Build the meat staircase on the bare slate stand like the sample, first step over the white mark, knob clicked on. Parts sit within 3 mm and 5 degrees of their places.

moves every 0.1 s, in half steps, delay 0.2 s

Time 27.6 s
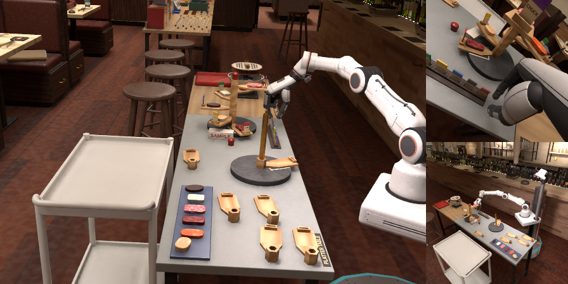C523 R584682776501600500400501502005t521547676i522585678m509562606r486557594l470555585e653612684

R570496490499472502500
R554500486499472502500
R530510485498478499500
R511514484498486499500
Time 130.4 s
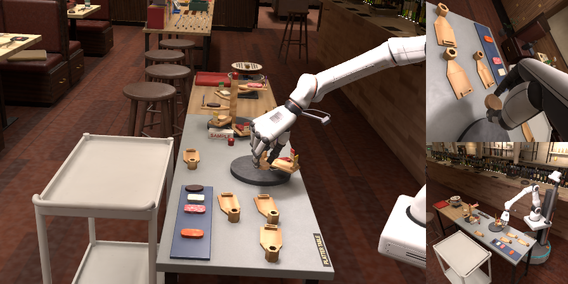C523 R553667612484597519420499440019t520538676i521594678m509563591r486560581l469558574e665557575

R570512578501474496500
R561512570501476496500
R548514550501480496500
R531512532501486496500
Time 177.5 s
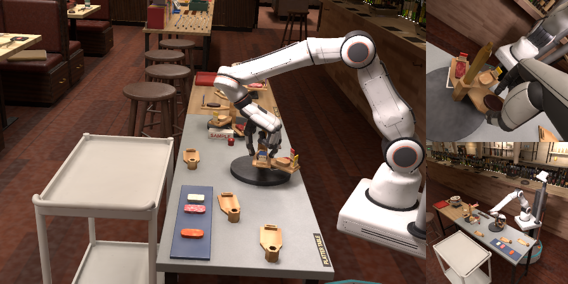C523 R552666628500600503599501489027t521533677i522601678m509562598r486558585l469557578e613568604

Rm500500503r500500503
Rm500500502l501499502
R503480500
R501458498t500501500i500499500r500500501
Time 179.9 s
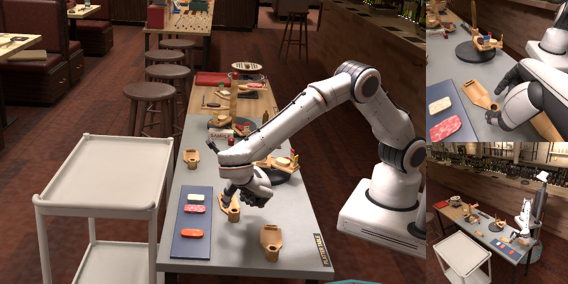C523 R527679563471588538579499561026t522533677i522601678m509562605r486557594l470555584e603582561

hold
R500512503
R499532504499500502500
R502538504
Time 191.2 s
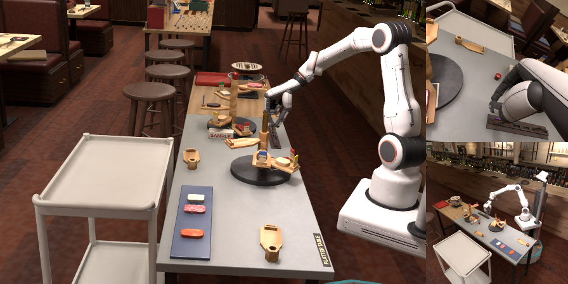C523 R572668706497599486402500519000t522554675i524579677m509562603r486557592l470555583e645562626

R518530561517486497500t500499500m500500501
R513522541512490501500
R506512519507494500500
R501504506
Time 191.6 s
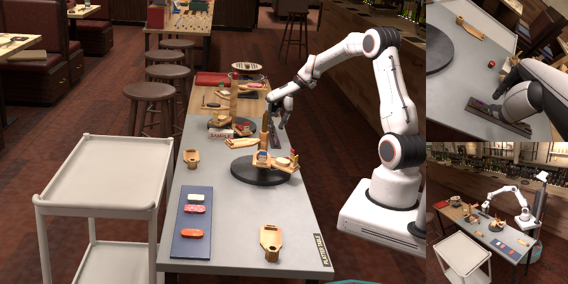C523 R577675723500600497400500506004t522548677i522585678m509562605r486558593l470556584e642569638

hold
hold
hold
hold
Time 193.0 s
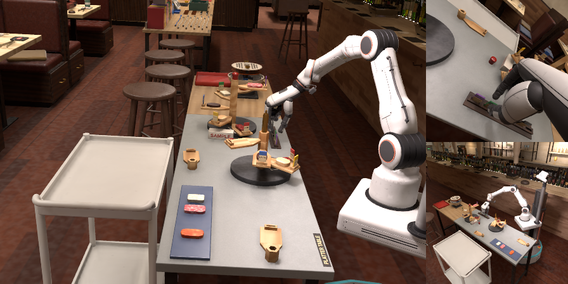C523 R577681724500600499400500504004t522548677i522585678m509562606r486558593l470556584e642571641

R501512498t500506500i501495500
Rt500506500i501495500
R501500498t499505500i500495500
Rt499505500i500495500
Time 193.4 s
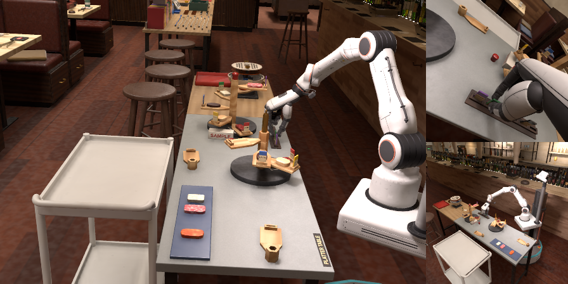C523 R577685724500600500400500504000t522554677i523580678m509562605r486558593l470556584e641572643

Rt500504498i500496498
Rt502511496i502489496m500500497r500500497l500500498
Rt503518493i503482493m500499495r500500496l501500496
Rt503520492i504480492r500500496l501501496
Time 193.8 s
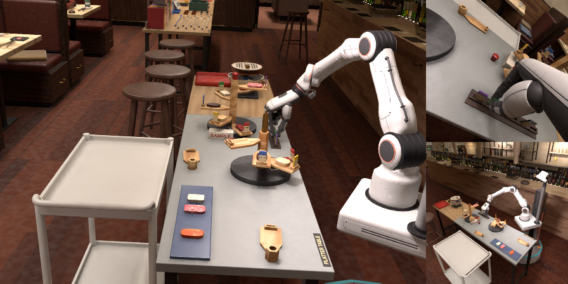C523 R577685724500600500400500504000t521557677i523577678m509562605r486558593l470556584e641572643

Rm500500495r500500496l501501496
Rt502519493m500500495r499500496l501501497
Rr499500496l501501497
R501494498m500500496r500501496l500501497
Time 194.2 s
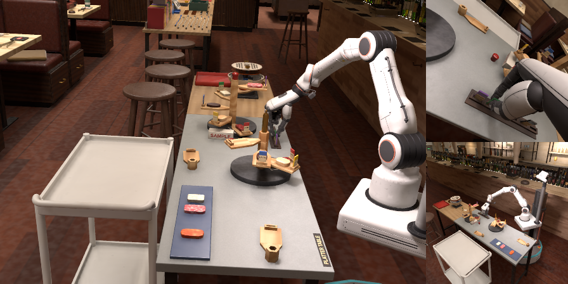C523 R577685724500600500400500504000t522558676i525577678m509562599r486558588l470557579e641572643

R501478498m500500496r500501496l500501497
R502458497
R501434496t502520493m500501496r500501497l500501497
R496414492501498498500
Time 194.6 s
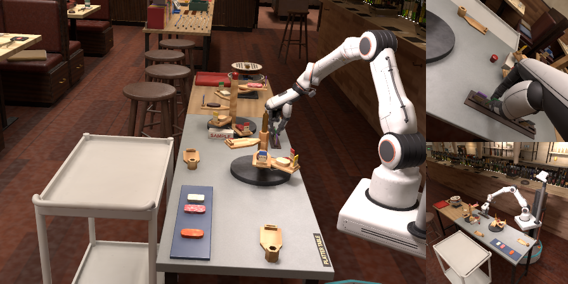C523 R577682724500600500400500504000t522557676i525576678m509561594r486558583l470558575e641571642

R489402480m500501497r499502498l500501498
R481404467502496497500m500502498r499502498
R471414451505494493500
R461430434504492491500
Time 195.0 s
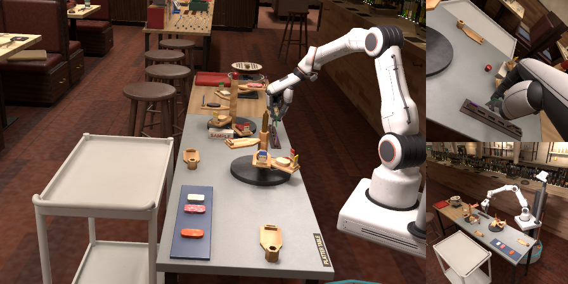C523 R575664721501600501400501503000t522558676i525577678m509563590r486560580l469559573e643567635

R452454418505492489500
R448474410505490489500
R445490408508488489500
R445500408508488489500
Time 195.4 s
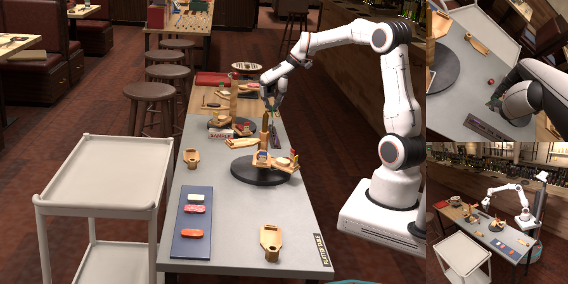C523 R566651706508600506400508498000t522558676i525577678m509564589r486560580l469559572e643561623

R444502405508488489500
R444502405508488489500t503519493
R442500405510488490500
R443496407510488490500
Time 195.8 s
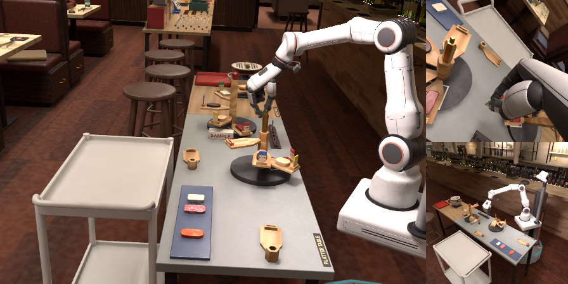C523 R555651687516598514402518490000t522558676i525577678m509564589r486560580l469559572e643558612

R445488408510488490500
R445484408510488490500
R444482409510490490500
R444480412509490491500
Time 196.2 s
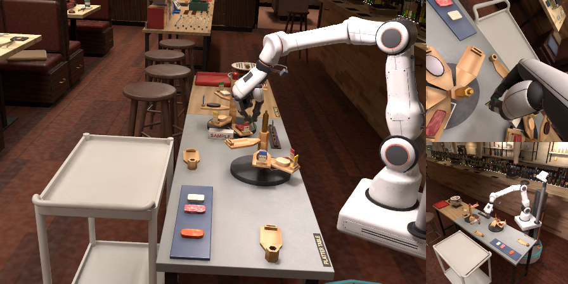C523 R542649667524594524405528483000t522558676i525577678m509564589r486560580l469559572e641557606

R444484412507490493500
R445488411506492495500
R449496416506494495500
R451504420503494495500
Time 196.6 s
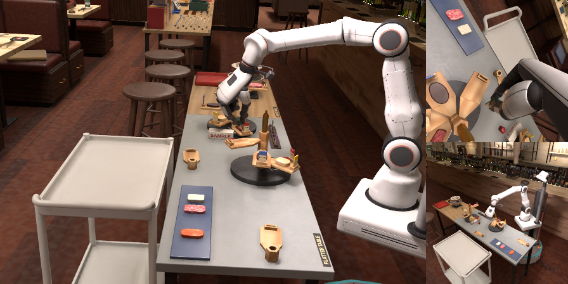C523 R530646648528590533409536479000t522558676i525577678m509564589r486560580l469559572e636558602

R464510443502494497500
R480512466
R493506485t504519493
hold
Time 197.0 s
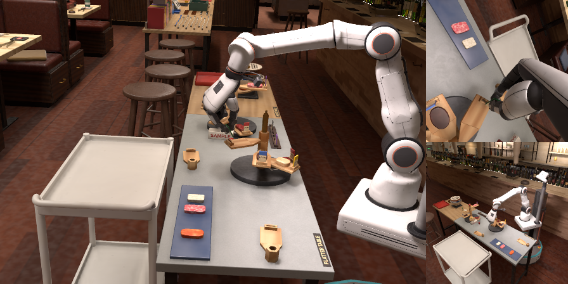C523 R520647632530588537412540477000t522558676i525577678m509564589r486560580l469559572e628560600

R504498501
hold
hold
hold
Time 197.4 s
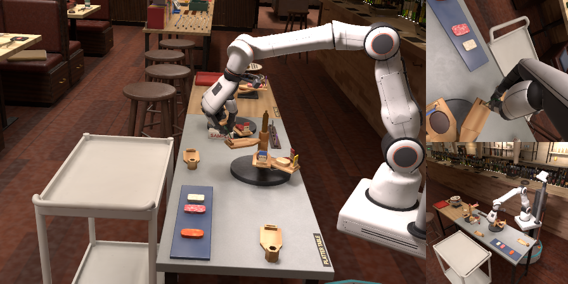C523 R520648632530588537411540476000t522558676i525577678m509564589r486560580l469559572e628560600

R503498502
R505498503
hold
hold
hold
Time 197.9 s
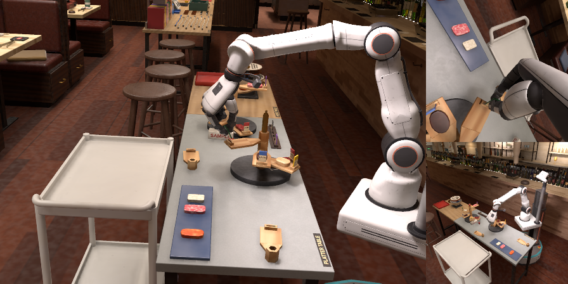C523 R520648632530588537411540476000t522558676i525577678m509564589r486560580l469559572e628560600

R503500502500500503500
R506504502501500506500
R506506502500500510500
R506506502500500510500
R506506502501498508500
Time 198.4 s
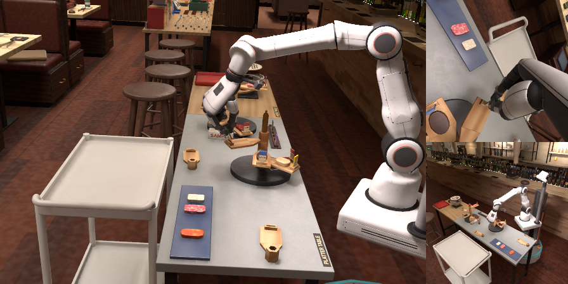C523 R520648632527589537410537476000t522558676i525577678m509564589r486560580l469559572e630559599

R504506501501498506500
R503506502
R503504502
R503504502
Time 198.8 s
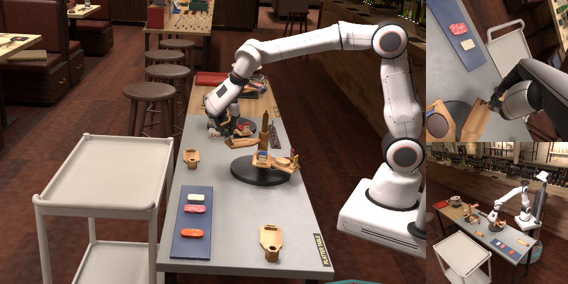C523 R521650632522590538409533476000t522558676i525577678m509564589r486560580l469559572e633558599

R503498500
Rt505519493
hold
hold
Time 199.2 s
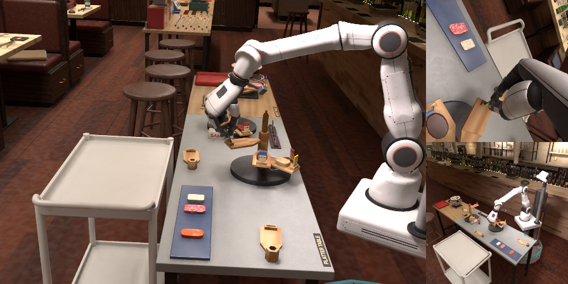C523 R521651632522590537409533476000t522558676i525576678m509564589r486560580l469559572e633558599

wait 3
R502498501499502502500
hold
R504498501497500508500
R508496499495498514500
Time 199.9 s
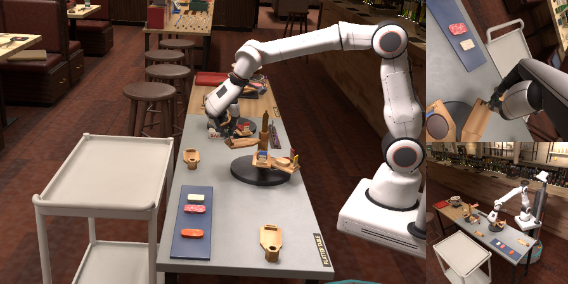C523 R520651632522590537408532476000t523557676i525576678m509564589r486560580l469559572e633558599

R514494500492496519500
R519496501488494524500
R520496507486494527500
R519496511482496526500
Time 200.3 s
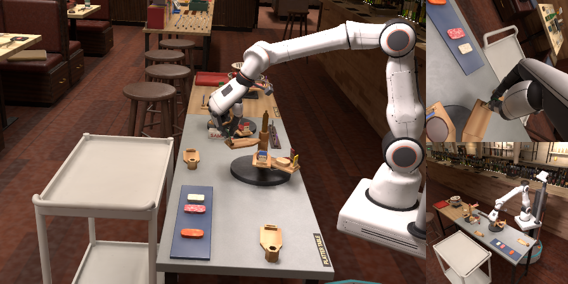C523 R522651632512594533406521473000t523557676i525576678m509564589r486560580l469559572e639557598

R517498514476496520500
R510500517474498513500
R505502518473498508500
R503504517473498503500
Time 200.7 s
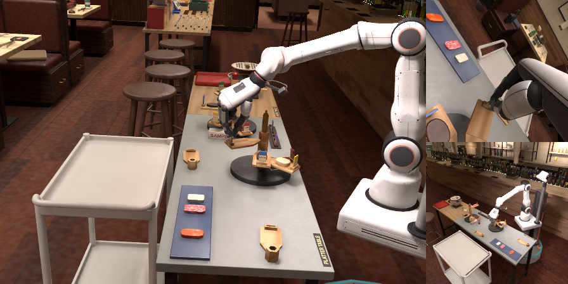C523 R524650634493598517405499468000t523558676i525577678m509564589r486560580l469559572e647555598

R501504516476498500500
R502504511484500499500
R501506506
R502504501498500499500
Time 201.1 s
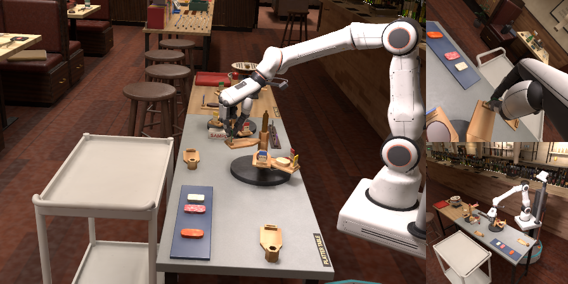C523 R524652636492600501406493467000t523558676i525577678m509564589r486560580l469559572e644556602

hold
hold
R503500500
Rt502509497i500491497
R503502500t500499500i500501500
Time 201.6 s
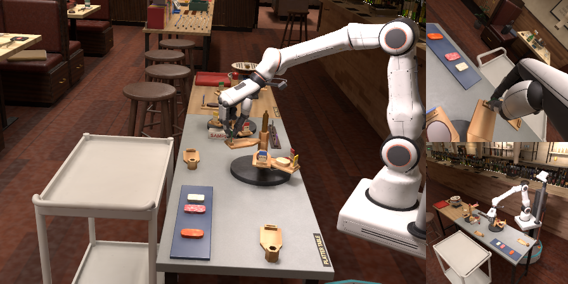C523 R524652636493600499406493467000t523557676i525577678m509564589r486560580l469559572e642556603

hold
Rt501499500i501501500
Rt500498500i500502500
R502498501t500497500i500503500
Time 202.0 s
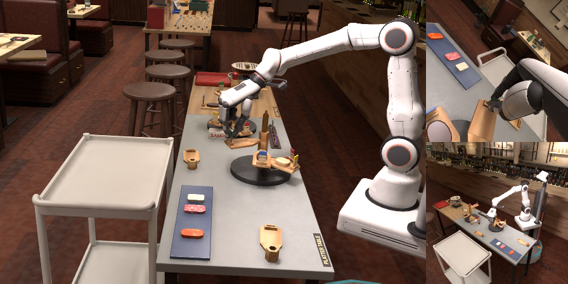C523 R524653636493600499406493467000t523556677i525579678m509564589r486560580l469559572e642556603

Rt499492500i498507500m500501504r500497504l500499502
Rt499494500i498505500m500498509r500497509l501497507
Rm500495509r500497509l501498505
Ri499501500m500498509r500500504l501498508
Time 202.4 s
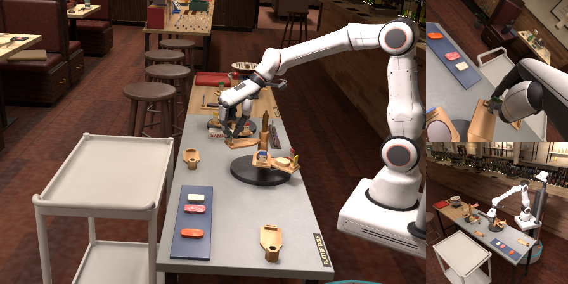C523 R524653636493600499406493467002t522550677i524584678m509565591r486558582l469559574e642557603

Rm500502505r500500503l501499506
Rm500502505r500500503l501499505
R503496500
R503480500r500500503
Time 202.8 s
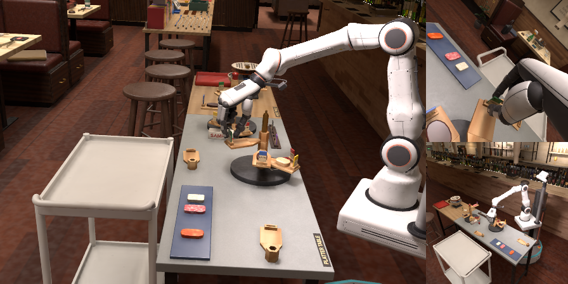C523 R524653636493600499406493467004t522548677i523586678m509563602r486557590l470556583e642557603

R501464498500502500500t499497500i499502500m500499502l500500501
R502464494500512500500t500492500i499508500r500500502
R502476490500524500500t500486500i499513500
R501482484500532500500
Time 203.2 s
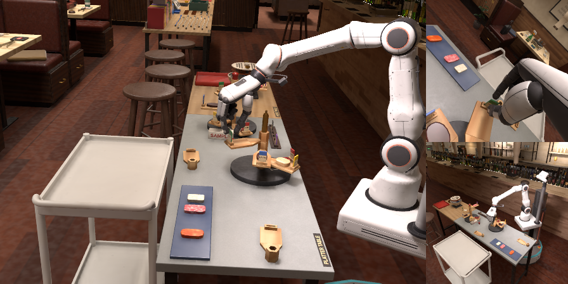C523 R524648636493600499405493469006t521547677i522587678m509562605r486557593l470555585e643556602

R500488483501534498500
R499492480501536498500
R497494481501536498500
R497494481500534500500
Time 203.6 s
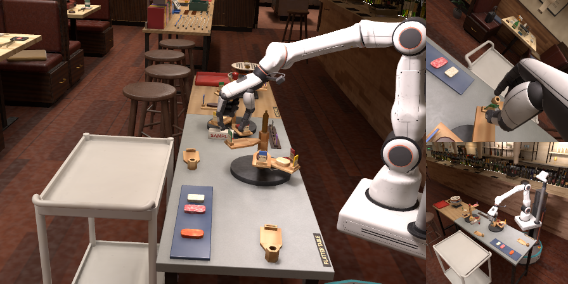C523 R524645633494600501400494493024t522534677i522599678m509562606r486557594l469555585e649555598

R495496482500532500500
R495498482500530500500
R494500481501528498500
R492504480500530497500
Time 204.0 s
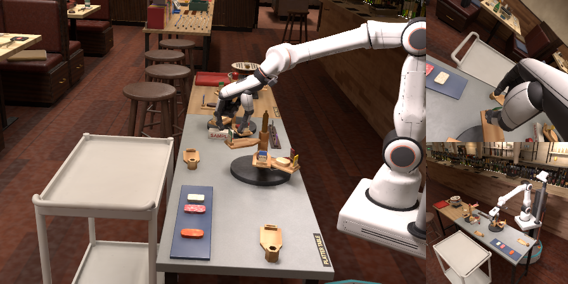C523 R523645629495600502402495519025t522534677i522599678m509562606r486557594l469555585e654554595

R489506480498532499500
R486510478498534499500
R486512475501534498500
R482516473501536498500
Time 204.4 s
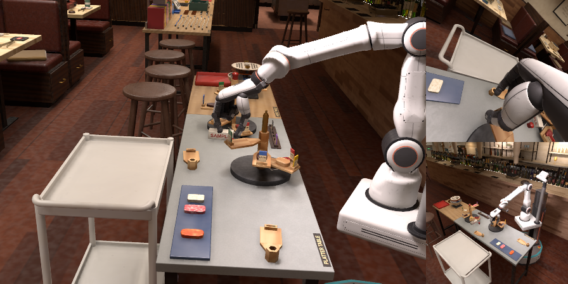C523 R520646624497600502410496544025t522534677i522599678m509562606r486557594l469555585e652555594

R479520471500536500500
R476526468498536499500
R474530467498536499500
R472536463498536499500
